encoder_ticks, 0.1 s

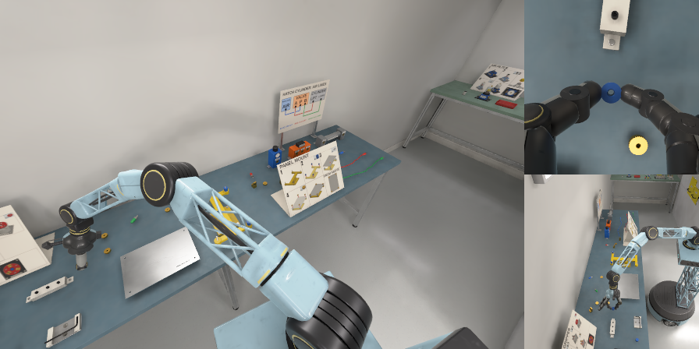R joints -26 72 36 59 -16 43 33, 679 707 74, -10 42 -90, 97 22 -1, 18, tips 0 -22 176, 30 112 168, 0 19 177, -30 107 170. Torso joints 631. Base. Camera 18 173 928, 67 -30 -68, -40 -92 0
1752,2873,2463,2717,1868,2539,2425,18,0,-22,176,30,112,168,0,19,177,-30,107,170,631,0,0,2048

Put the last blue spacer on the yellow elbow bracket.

1770,2800,2432,2827,1865,2500,2546,3,0,-19,175,30,114,166,0,14,176,-30,106,171,630,0,0,2048
